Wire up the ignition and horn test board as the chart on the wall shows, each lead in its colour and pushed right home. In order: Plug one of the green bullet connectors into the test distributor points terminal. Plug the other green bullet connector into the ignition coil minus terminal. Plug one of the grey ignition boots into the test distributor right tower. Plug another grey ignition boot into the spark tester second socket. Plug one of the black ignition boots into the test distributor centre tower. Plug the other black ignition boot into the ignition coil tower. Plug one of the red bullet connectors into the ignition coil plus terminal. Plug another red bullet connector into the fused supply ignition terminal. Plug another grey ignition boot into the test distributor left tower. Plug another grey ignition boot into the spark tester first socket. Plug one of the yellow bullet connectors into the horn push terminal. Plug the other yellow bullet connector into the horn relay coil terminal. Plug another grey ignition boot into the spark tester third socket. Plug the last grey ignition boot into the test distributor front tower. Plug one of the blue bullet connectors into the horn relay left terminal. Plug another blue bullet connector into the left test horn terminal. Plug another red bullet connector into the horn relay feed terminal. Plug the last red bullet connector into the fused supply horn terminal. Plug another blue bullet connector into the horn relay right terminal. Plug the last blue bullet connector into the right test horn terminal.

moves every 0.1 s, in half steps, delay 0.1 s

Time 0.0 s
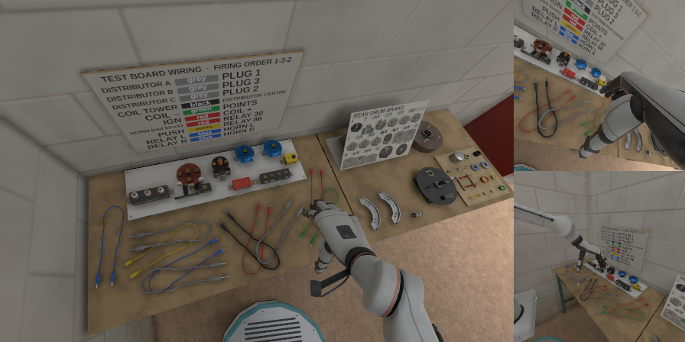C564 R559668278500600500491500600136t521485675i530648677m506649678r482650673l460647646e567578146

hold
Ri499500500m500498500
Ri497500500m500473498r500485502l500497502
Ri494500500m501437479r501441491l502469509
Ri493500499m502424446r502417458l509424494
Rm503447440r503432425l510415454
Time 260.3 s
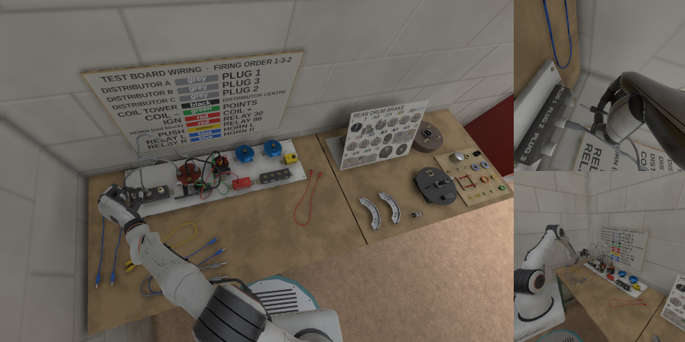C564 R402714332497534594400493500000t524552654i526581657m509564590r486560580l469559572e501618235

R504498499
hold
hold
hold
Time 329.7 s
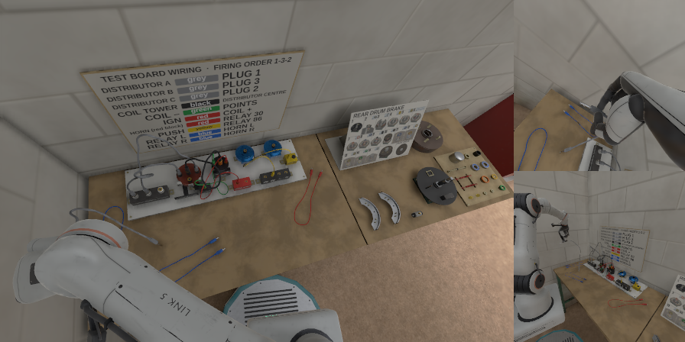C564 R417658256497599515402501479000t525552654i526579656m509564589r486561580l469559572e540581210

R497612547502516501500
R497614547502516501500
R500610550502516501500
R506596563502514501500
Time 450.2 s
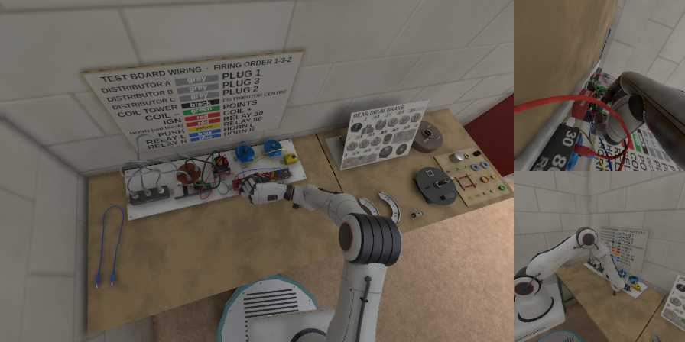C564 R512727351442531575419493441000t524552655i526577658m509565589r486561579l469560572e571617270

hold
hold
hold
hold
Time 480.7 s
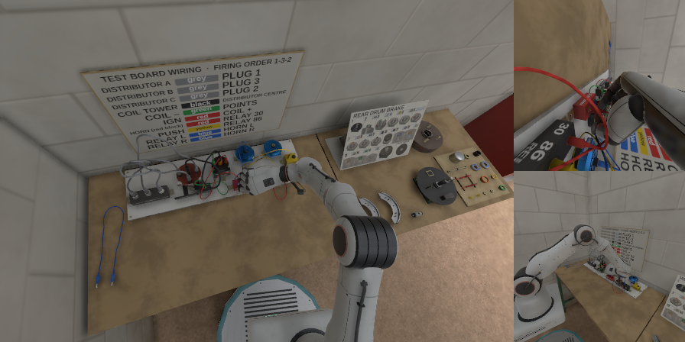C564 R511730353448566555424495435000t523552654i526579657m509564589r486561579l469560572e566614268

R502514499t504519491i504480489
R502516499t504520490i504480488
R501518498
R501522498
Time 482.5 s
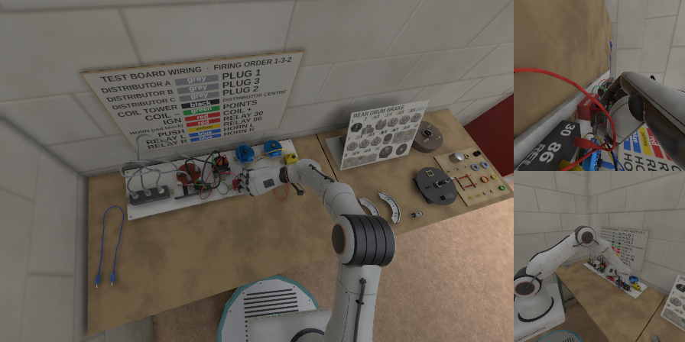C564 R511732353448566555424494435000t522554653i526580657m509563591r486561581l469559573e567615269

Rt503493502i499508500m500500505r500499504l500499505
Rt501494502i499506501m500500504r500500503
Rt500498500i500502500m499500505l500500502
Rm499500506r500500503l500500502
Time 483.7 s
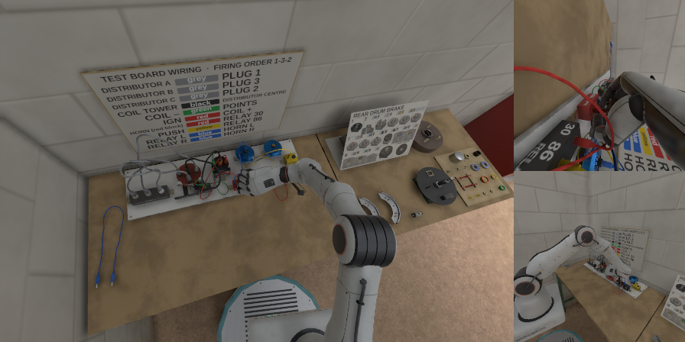C564 R512732353449568553424495435007t525546654i525588657m509562608r486557594l470555584e567615269

R519482478474500476500m500501499
R527474469469500471500m500500498
R535466463468500470500
R535462461477500479500
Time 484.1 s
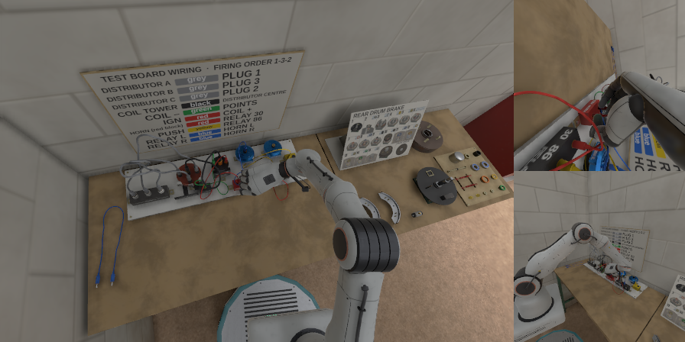C564 R516729347462583540424496436008t525546654i525588657m509562607r486557594l470555584e565611266

R526456459489502491500m500500499
R501446437491504496500
R471436415489506499500
R441440404485508498500
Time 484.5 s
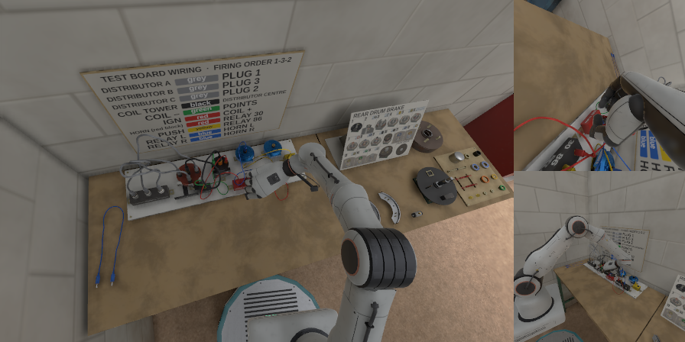C564 R522720337471591530422496437007t525546654i525587657m509562606r486557594l470555584e565602258

R423452406480508497500
R413466413479508498500
R410472418477510498500
R405478421477510498500
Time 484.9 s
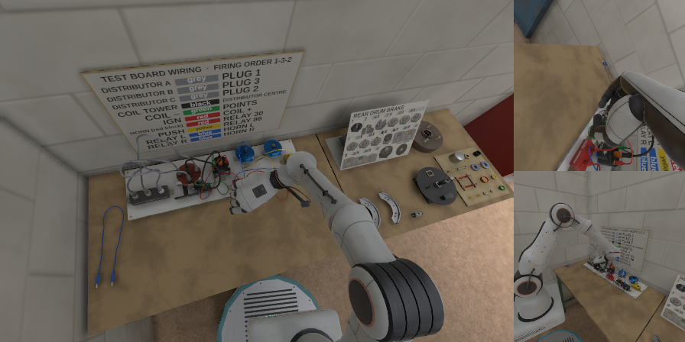C564 R507710317475594521418491444007t525546654i525587657m509562606r486557594l470555584e559591243

R402486426479510498500
R398496434479512498500
R394502437479512498500
R392510443479512498500
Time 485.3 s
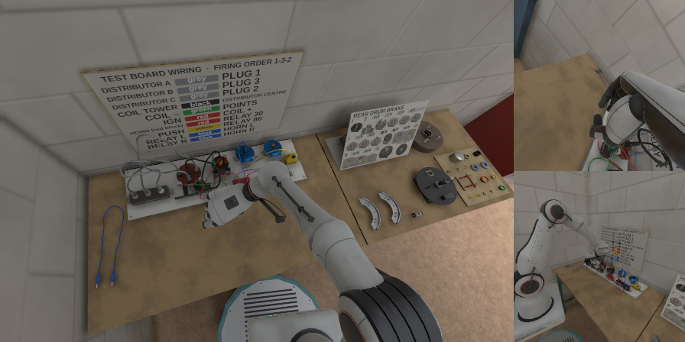C564 R487708300480598508413486453007t525546654i525587657m509562606r486557594l470555584e552588237

R391514448480514497500
R390520450480514497500
R389524453481512499500
R389530455483512499500
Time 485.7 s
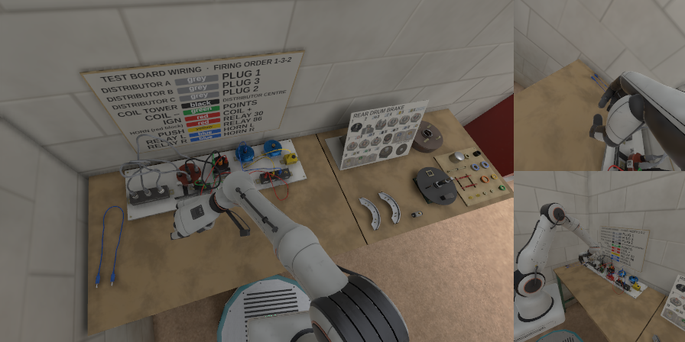C564 R463711288486599494408485465007t525546654i525587657m509562606r486557594l470555584e542590237

R390534457483512499500
R390536459483512499500
R391540460483512499500
R389542461485512500500
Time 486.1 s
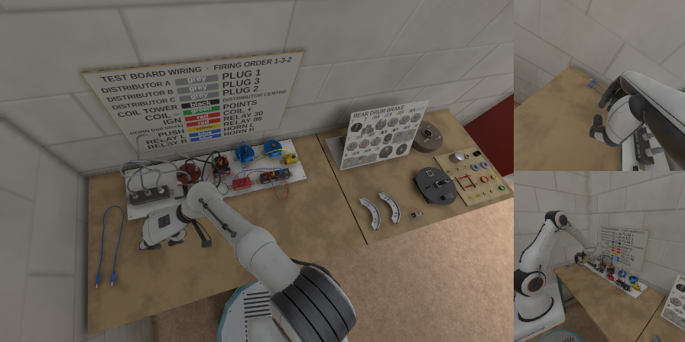C564 R440718278489598482405485474007t525546654i525587657m509562606r486557594l470555584e529598241

R388540464486514502500
R390538465486514502500
R390542465488512503500
R398550463489512505500
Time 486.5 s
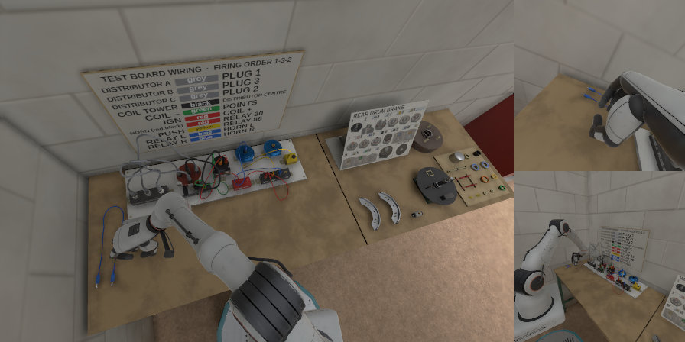C564 R416727269490595471402485485007t525546654i525587657m509562606r486557594l470555584e514610243

R410556463489512505500
R443554475493508504500
R475546486
R495526495
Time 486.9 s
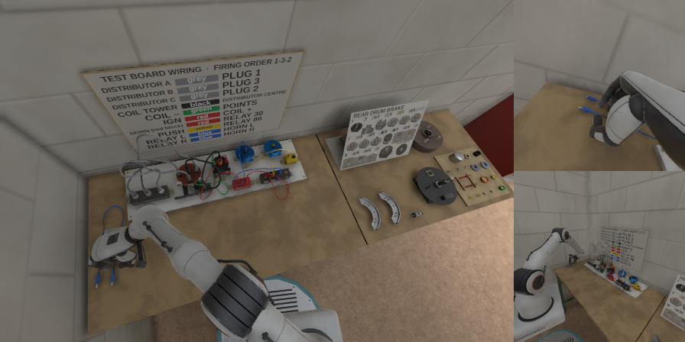C564 R397739262488593465402485492007t525546654i525587657m509562606r486557594l470555584e503623243

R499508498
hold
hold
hold
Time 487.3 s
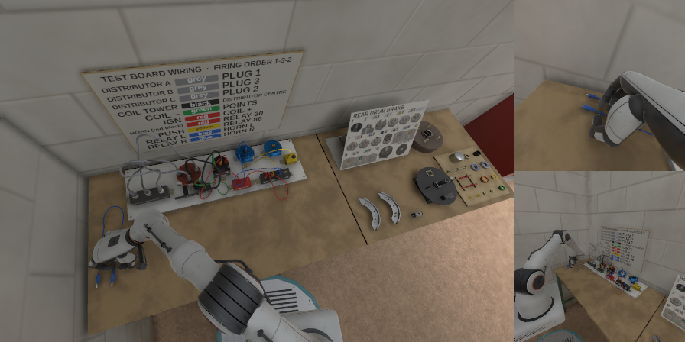C564 R396742261487593465402483493007t525546654i525587657m509562606r486557594l470555584e502626244

hold
hold
R501500496t500499501i500501500
R498500492499498498500
R497500488501498496500t500499500
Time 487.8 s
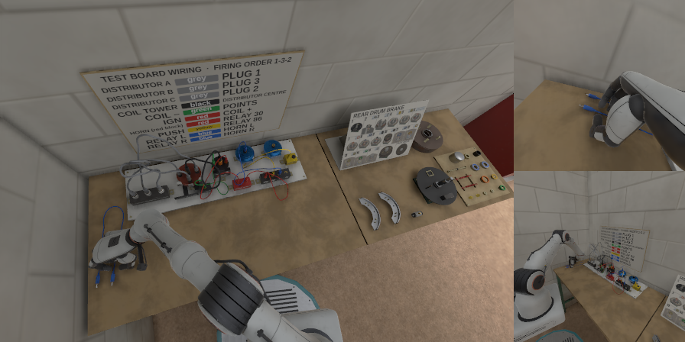C564 R396743261487593465402483493008t525545655i525588657m509562606r486557594l470555584e502626244

R497498488501498496500
R495498489
R495500489501498498500
R497500488501498498500
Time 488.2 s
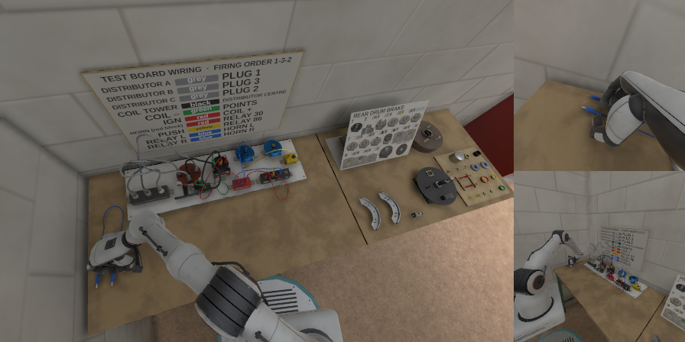C564 R395743259490593465401486492009t525545654i525588657m509562606r486557594l470555584e500626243

R497500488499498498500
R497502490499498498500
R497502488501498496500
R497502488501498498500
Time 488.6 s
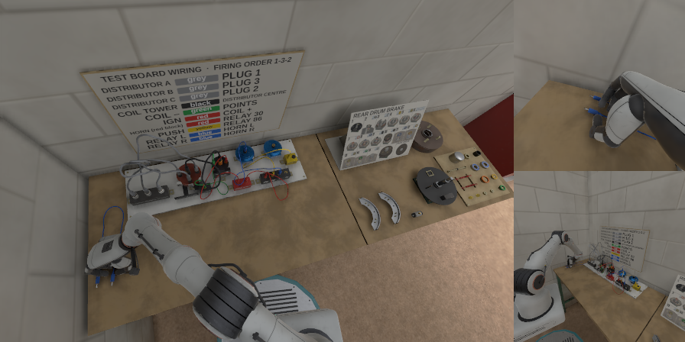C564 R394744257492593465401488490009t525545654i525588657m509562606r486557594l470555584e499627242

R497504490501498498500
R500508494499498498500
R501508498
R502508499
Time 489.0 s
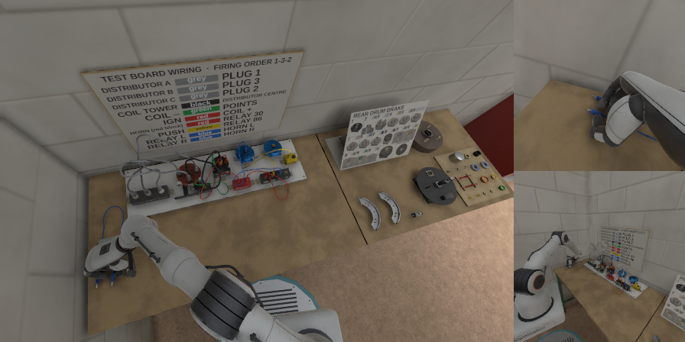C564 R393746255495593465401490488009t525545654i525588657m509562606r486557594l470555584e498629241

R502506499
R502506499
R502508499
R501498498t499500501
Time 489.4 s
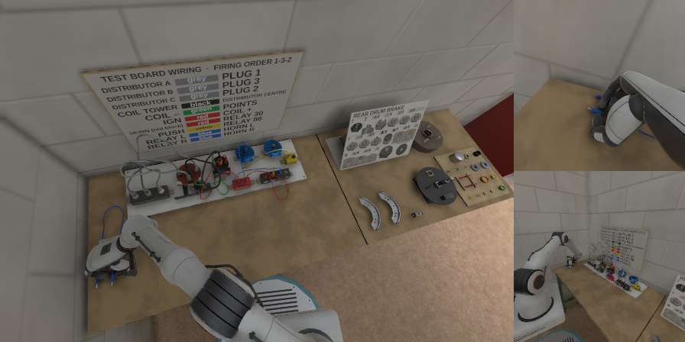C564 R393747256495593465401490488009t526545654i525588657m509562606r486557594l470555584e498630242

hold
Rt498500501
hold
hold
Rt499499501
hold
hold
R502502499
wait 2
Rt499502501i500498500
Rt499505500i500495500
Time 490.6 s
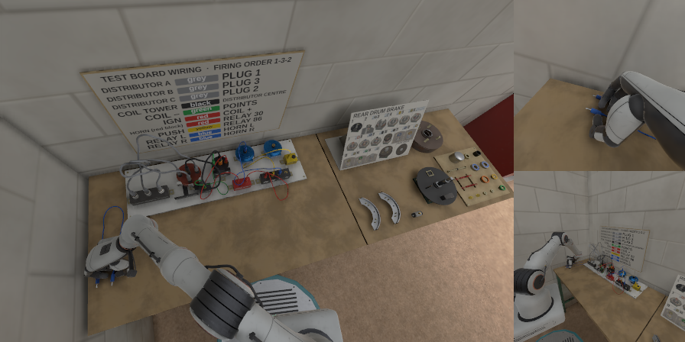C564 R393747255495593465401490488009t525545655i525588657m509562606r486557594l470555584e498630241

hold
Rt500504500i501495500
Ri501495500
Rt500502500i501495500
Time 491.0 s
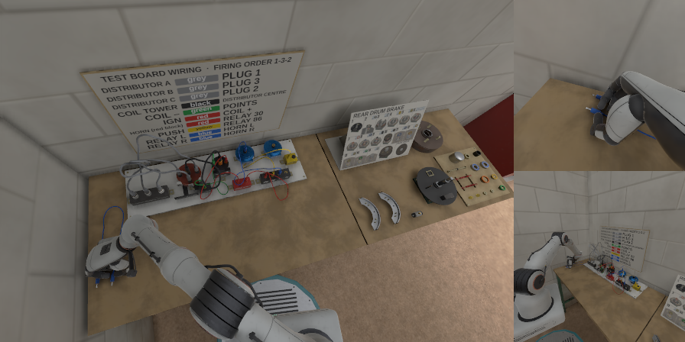C564 R393747256495593465401490488001t525550654i526583657m509562605r486557594l470555584e498630241

Rt499503500i500495500
Rt499503500i500495500
Rt500500499i500498499
Rt501502498i501496497m500500498r500501497l500501498
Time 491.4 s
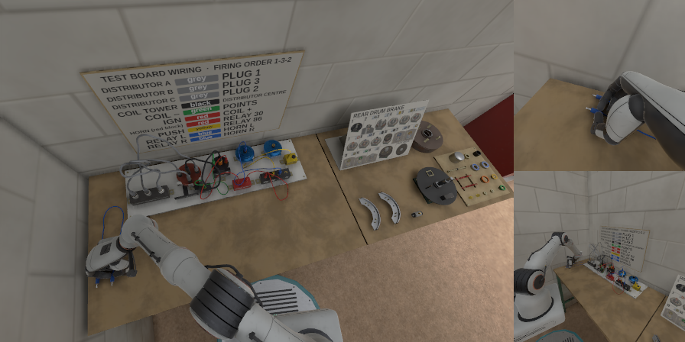C564 R393747256495593465401490488000t524552655i526578658m509562605r486557594l470555584e498630241

Rt500504498i501495497m500500496r500500496l500501497
Rt500504499m500500496r500500496l500501497
Rm500500496r499501497l500500498
Rt500505499r499501497l501500498
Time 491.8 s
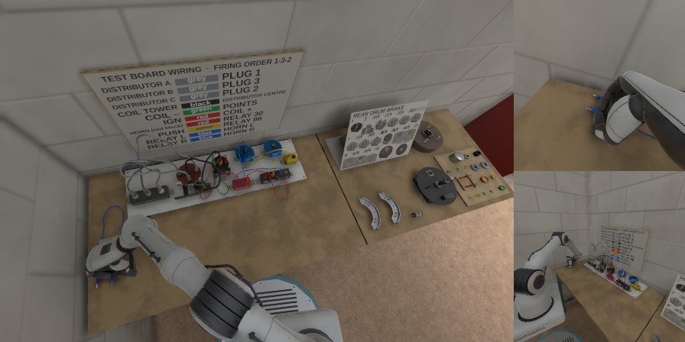C564 R393747256495593465401490488000t525552654i526578657m509562601r486557590l470556581e498630241

Ri501495498m500500497l501500498
R503498497t501506498i501494497m500500497r500501497l501501498
R504480499
R506456500
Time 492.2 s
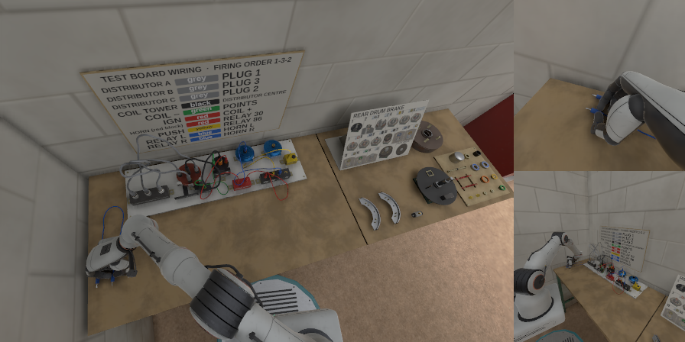C564 R393747255495593465401490488000t525552655i526578657m509562597r486558587l470557579e498630241

R521424507505498503500i501494497m500500498r500501498l500500498
R541402511511494501500t501507497i501493497m500500497r500501497
R558392513515488502500l500501498
R563394509519484501500t501508496m500501498
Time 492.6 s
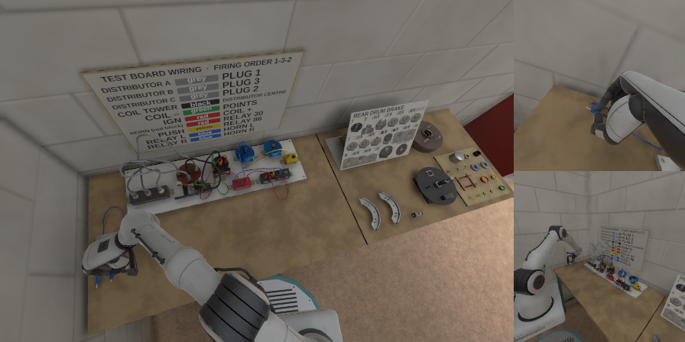C564 R399730258494595470402489485000t525552655i526577657m509562595r486559584l469557577e503618239

R541390499519484501500t501509496i502492496r500500499l501500499
R511380487518486499500t501510495i502491495l501500499
R492374479520486498500m500500499r500501498
R490374480521488500500
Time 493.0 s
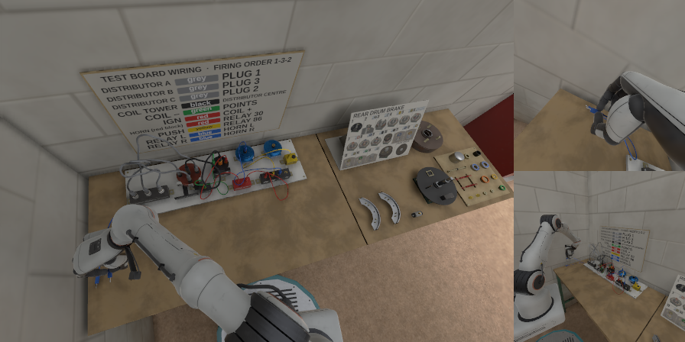C564 R406706258494598483404490474000t525552655i527577657m509563593r486559583l470558575e515601232

R494372479521488502500t501511494i501490494m500500498l500501499
R500374479523488502500
R500376479524488504500t502512494i503489494m500501498r499501498l500501498
R500374477522488504500
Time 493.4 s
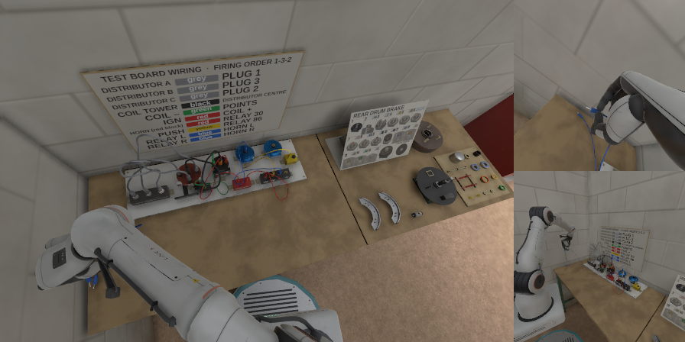C564 R405680255493600500407493464000t525552655i526577657m509563591r486560582l469559574e523592222

R504374476522488504500
R509376479522488504500
R508378477524490505500
R501380475524490505500
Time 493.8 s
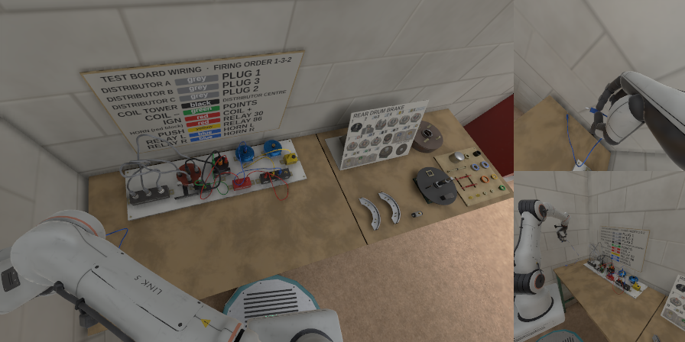C564 R405653251488598516410497456000t525552655i529577657m509564590r485561580l469559573e531585214

R487382468525490507500
R477386469524492510500
R482388474519494507500
R495388483512496507500t501509495i499492495m500500498r500501499l500500499
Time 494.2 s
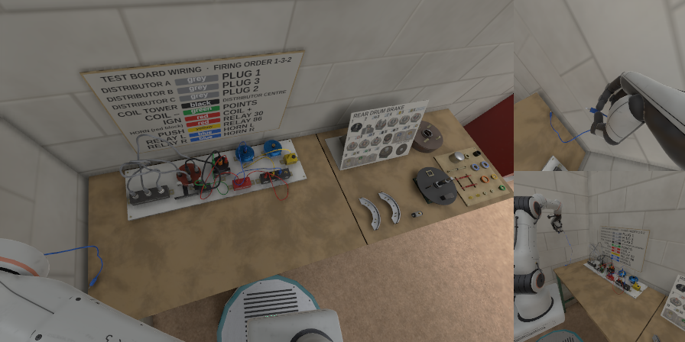C564 R401627246480592533414499450000t525552655i529577657m509564590r485561580l469559573e535583209

R506408492505498505500t501507496i499493496
R515428500t501509496i500492496
R521444507t502510495i502491495
R530448510498502499500i501492496
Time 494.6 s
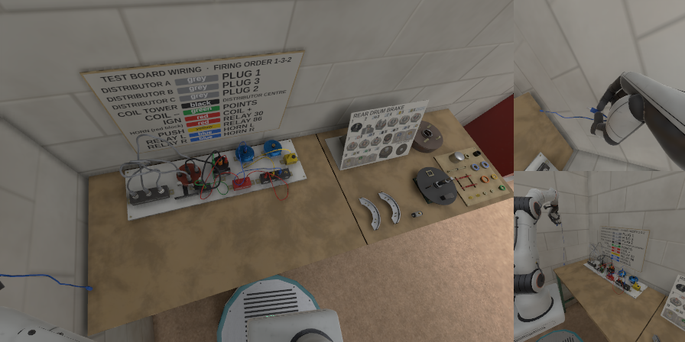C564 R402609245478591536414500449000t525552655i526577657m510564588r486562579l468559572e534583208

R541458513495506497500t501508496i501493496
R550470515495506497500t501509496
R557484517495506497500t501508497i501494497
R561494518493508498500t501507497i501495497
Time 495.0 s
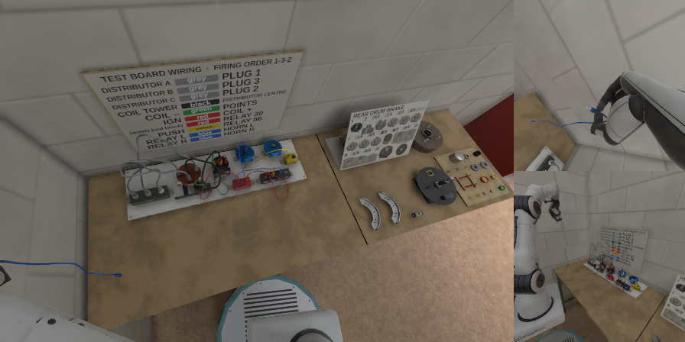C564 R411601248480592534413499452000t525552655i526577657m510564588r486562579l468559572e536582209

R570498519493510496500
R579500521492512494500t501508496i501493496m500500501
R596500524490514495500t501509496i501492496
R613500526490516495500t502510495i502491495
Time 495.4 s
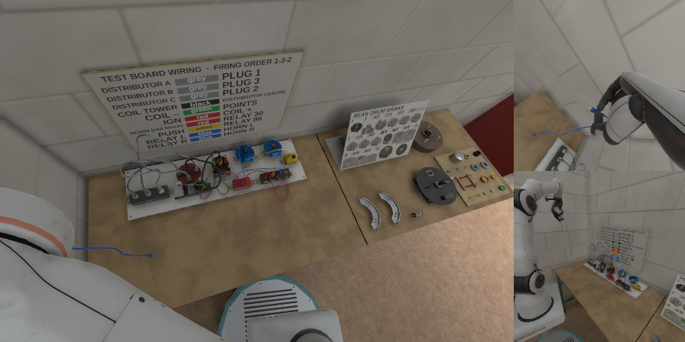C564 R427601252485594530409499459000t525552655i526577657m510564589r486562579l468559572e547579206

R620494528491518496500t502511494i502490494
R620494528493518496500t502512494i502489494
R620498528493518496500
R622500526493520496500
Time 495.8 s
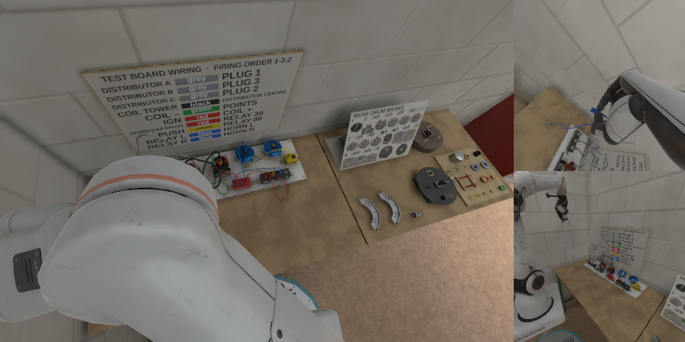C564 R453601258489596526404497471000t525552655i526577657m510564589r486562579l468559572e563577198

R624500525493520496500
R623502523493520496500
R623504523495520495500
R623504521495522495500
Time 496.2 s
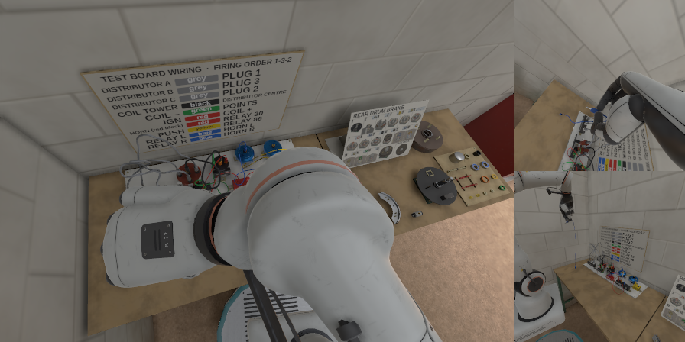C564 R479602264493597522401496486000t525552655i526577657m510564589r486562579l468559572e573578186

R622504519496522495500
R621508517496522495500
R621508517496522495500
R615506517496522495500
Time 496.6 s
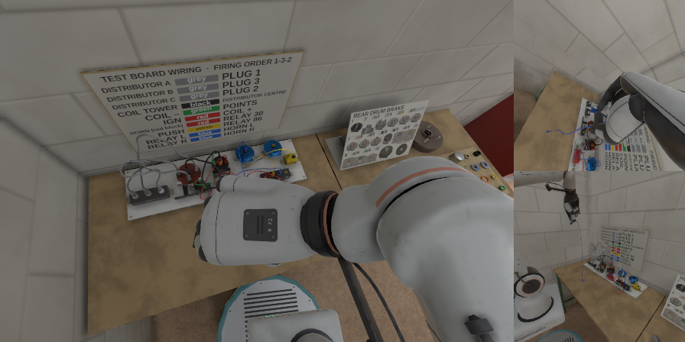C564 R505603267497598519400496502000t525552655i526577657m510564589r486562579l468559572e575580173

R594502515498518494500
R572500513498514494500
R563502511498512494500
R561504510498512494500
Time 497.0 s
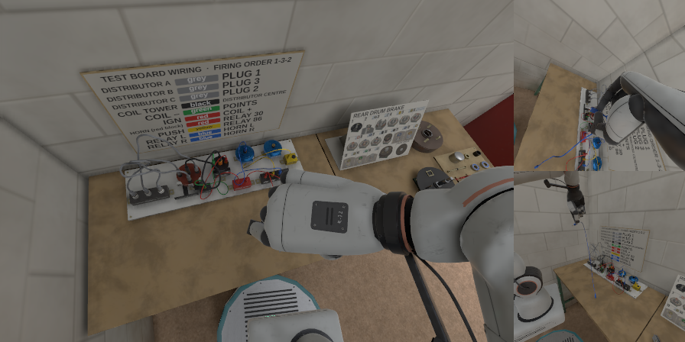C564 R524604270499598518401497514000t525552655i526577657m510564589r486562579l468559572e569582166

R561512510498512494500
R557520509499512496500
R543534511499508496500
R527548513499504496500
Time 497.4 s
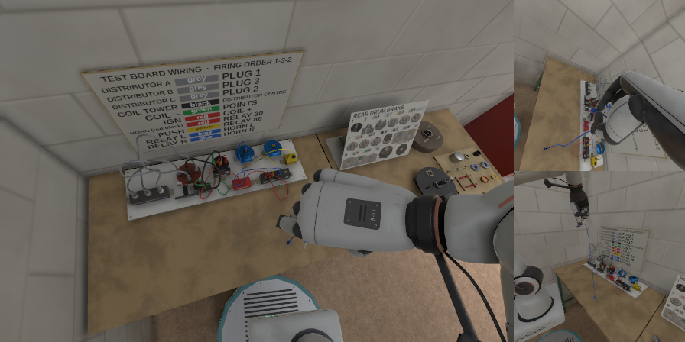C564 R536607272502599517403498523000t525552655i526577657m510564589r486562579l468559572e564583164

R500562523495496497500t501511495i502490495
R477568536489486499500t501512494
R479578558494478502500t501511495
R494584574504474507500t502512494i502489494
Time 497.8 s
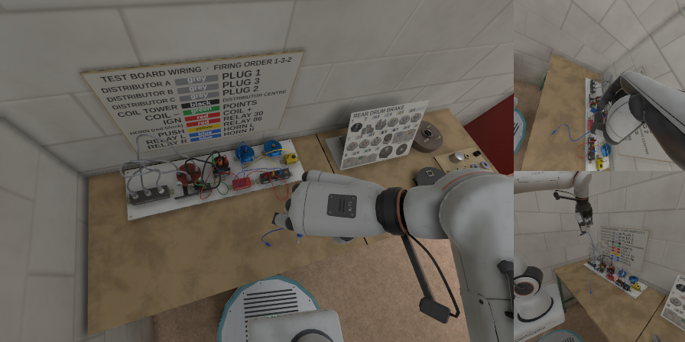C564 R535621278502599512401500517000t525552655i526577657m510564589r486562579l468559572e564581168

R519584580515474510500
R538578581522476512500
R544580581527478513500
R543582583529478513500
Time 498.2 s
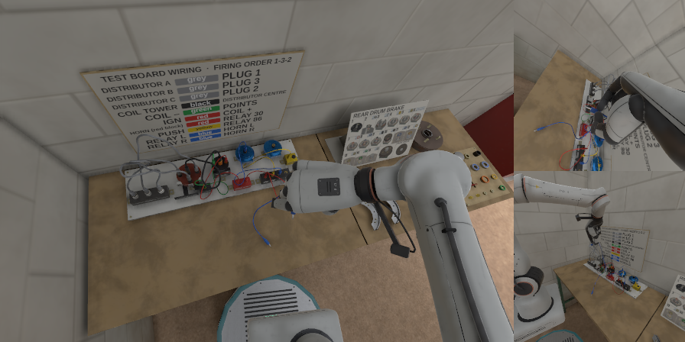C564 R538639296491597522400492497000t525552655i526577657m510564589r486562579l468559572e564578184

R538586583527478513500
R536586581527478513500
R537590579529480513500
R538590576530482512500
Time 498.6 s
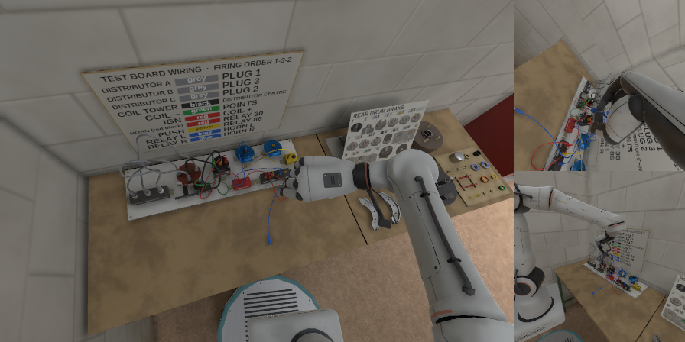C564 R545657314475590537404483477000t525552655i526577657m510564589r486562579l468559572e567577204

R538590574532482512500
R536592575533482513500
R535594573535484513500
R535598571534484511500
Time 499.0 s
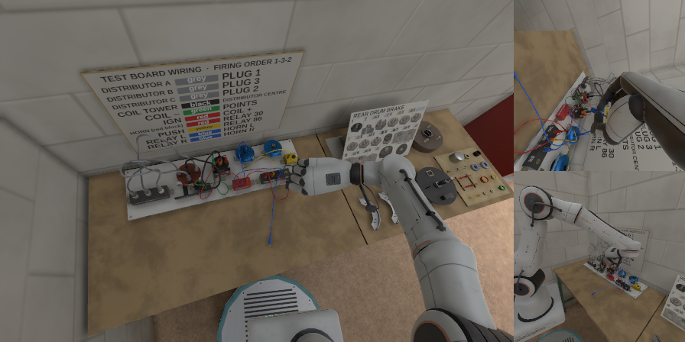C564 R551677332460576551411480460000t525552655i526577657m510564589r486562579l468559572e575583227

R534598567534486511500
R534602567537488512500
R529596565539488512500
R523592566538490510500
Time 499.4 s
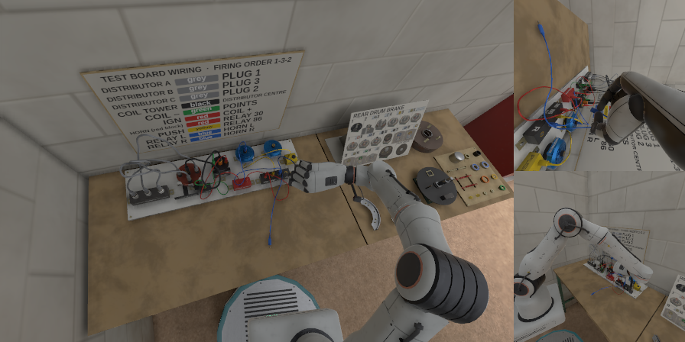C564 R557697348446556563418483445000t525552655i526577657m510564589r486562579l468559572e586598250

R514592565536492510500
R506594559536492509500
R501586546529494506500
R496566528518500503500
